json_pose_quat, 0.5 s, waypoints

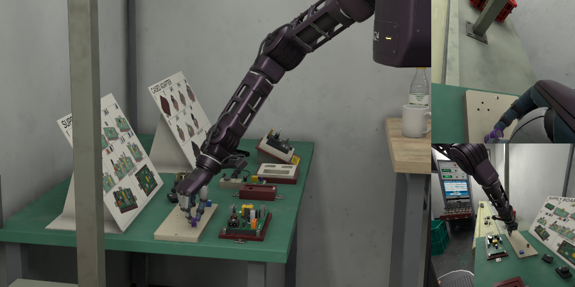R 442 -304 36, 0 0 -100, 86 50 0, 2, tips 13 29 104, 14 49 105, 5 37 54, -8 34 48, -18 34 44. Base. Camera 642 1290 579, -15 -96 -22, -99 15 1
{"arm": {"position": [0.442, -0.304, 0.036], "rotation": [0.001, 0.499, 0.867, -0.001], "gripper": 0.002, "thumb": [0.013, 0.029, 0.104], "index": [0.014, 0.049, 0.105], "middle": [0.005, 0.037, 0.054], "ring": [-0.008, 0.034, 0.048], "little": [-0.018, 0.034, 0.044]}, "base": [0.000, 0.000, 0.000]}

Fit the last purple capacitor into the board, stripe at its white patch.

{"arm": {"position": [0.413, -0.321, 0.082], "rotation": [-0.030, 0.655, 0.755, -0.021], "gripper": 0.000, "thumb": [0.014, 0.040, 0.101], "index": [0.015, 0.039, 0.102], "middle": [0.006, 0.038, 0.053], "ring": [-0.009, 0.035, 0.047], "little": [-0.018, 0.035, 0.042]}}
